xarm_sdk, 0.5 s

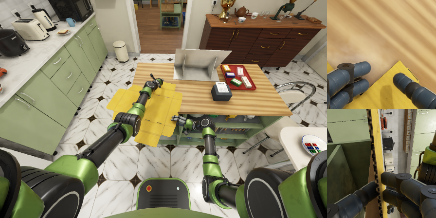R 544 -69 3, 37 93 0, 0 0 100, 0, tips 0 -9 145, 12 7 146, -12 7 146. L 885 52 31, 72 5 -70, 40 -85 35, 27, tips 0 22 146, 12 -21 147, -12 -22 147. Base. Head 0 54. Camera 108 0 745, 58 0 -81, 0 -100 0
right.set_servo_cartesian([544.2, -69.4, 3.0, 89.9, 0.1, 158.3])
right.set_gripper_position(0)
right.move_thumb(0.0, -9.1, 145.0)
right.move_index(11.5, 6.8, 146.1)
right.move_middle(-11.5, 6.6, 146.1)
left.set_servo_cartesian([885.0, 52.1, 31.0, 153.3, -38.8, 42.9])
left.set_gripper_position(180)
left.move_thumb(0.0, 22.4, 145.5)
left.move_index(11.5, -21.1, 146.9)
left.move_middle(-11.5, -21.6, 146.8)
base.move(0.0, 0.0, 0.0)
head.move(0.1, 54.4)

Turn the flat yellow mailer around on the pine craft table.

right.set_servo_cartesian([524.1, -52.7, 2.4, 89.9, 0.0, 153.8])
right.move_thumb(0.0, 5.0, 137.9)
right.move_index(11.5, -2.5, 142.3)
right.move_middle(-11.5, -3.3, 142.1)
left.set_servo_cartesian([878.7, 13.2, 30.8, 153.3, -38.8, 43.0])
left.set_gripper_position(182)
left.move_thumb(0.0, 23.0, 146.0)
left.move_index(11.5, -21.4, 147.0)
left.move_middle(-11.5, -21.5, 146.9)
base.move(0.0, -0.1, 0.0)
